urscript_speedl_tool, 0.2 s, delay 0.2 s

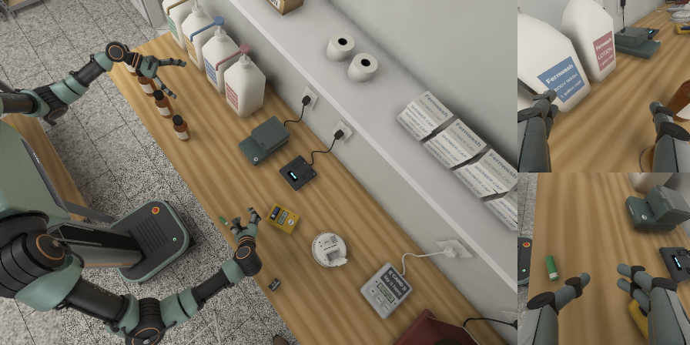R 0 976 166, -5 72 69, 82 -36 44, 37, tips 0 -28 146, 12 27 147, -12 26 147. L -296 896 733, 84 53 -6, -20 21 -96, 126, tips 0 75 145, 12 -74 147, -12 -74 147. Camera 1054, 5 94 33, 100 -6 0

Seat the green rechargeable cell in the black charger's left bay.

speedl(in_tool([0.045, -0.089, 0.020, 0.46, 0.27, -0.49]), a=5) # right
rq_move(179) # right
set_thumb([0.000, 0.000, 0.000]) # right
set_index([0.000, 0.000, 0.000]) # right
set_middle([0.000, 0.000, 0.000]) # right
speedl(in_tool([0.000, 0.000, 0.000, 0.00, 0.00, 0.00]), a=5) # left
rq_move(0) # left
set_thumb([0.000, 0.000, 0.000]) # left
set_index([0.000, 0.000, 0.000]) # left
set_middle([0.000, 0.000, 0.000]) # left
